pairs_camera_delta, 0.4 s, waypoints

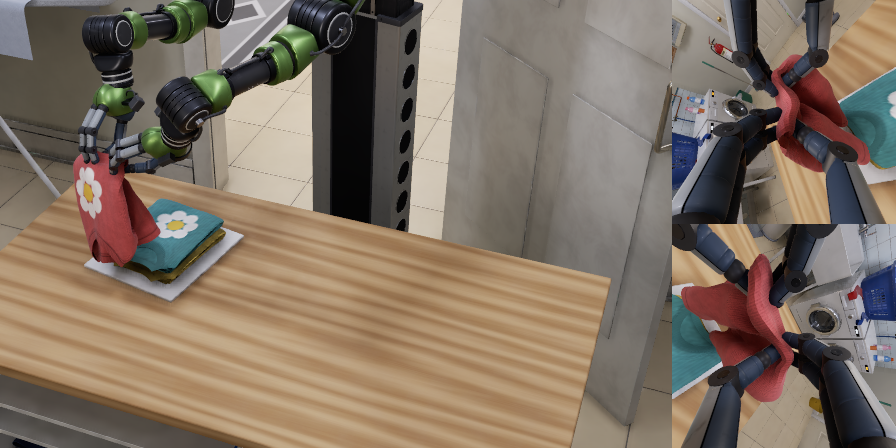R -463 -130 1913, -31 94 -16, -57 -32 -76, 0, tips 0 -9 144, 12 6 147, -12 5 148. L -407 -110 1877, -82 32 47, 56 34 75, 2, tips 0 10 146, 12 -9 148, -12 -8 147. Base. Camera 1293, 1 -81 -58

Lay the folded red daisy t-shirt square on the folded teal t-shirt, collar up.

R: position x=-16 y=-7 z=+16 rotation rx=-4.4 ry=+5.8 rz=-1.1 thumb thumb_x=+0 thumb_y=+31 thumb_z=-20 index index_x=+0 index_y=-26 index_z=-15 middle middle_x=+0 middle_y=-29 middle_z=-17 | L: position x=-21 y=-19 z=+4 rotation rx=-5.3 ry=+5.3 rz=-1.1 grip=-2 thumb thumb_x=+0 thumb_y=-35 thumb_z=-23 index index_x=+0 index_y=+29 index_z=-16 middle middle_x=+0 middle_y=+29 middle_z=-16 | base forward=+0 left=+0 turn_left=+0.0
